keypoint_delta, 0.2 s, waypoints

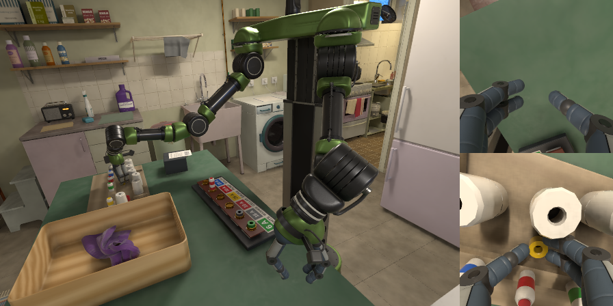R -539 498 977, 1 100 0, 72 -1 -69, 16, tips 0 -17 145, 12 16 146, -12 18 146. L 106 416 356, 0 100 0, -100 0 2, 30, tips 0 24 145, 12 -23 147, -12 -23 147. Base. Camera 529, -3 38 93, 100 7 0

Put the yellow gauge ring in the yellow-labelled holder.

R503474499510499490489499511t500506498i500496499m500496499 L500500500501501499501501499t500500501i500500500m500500500 B500500500
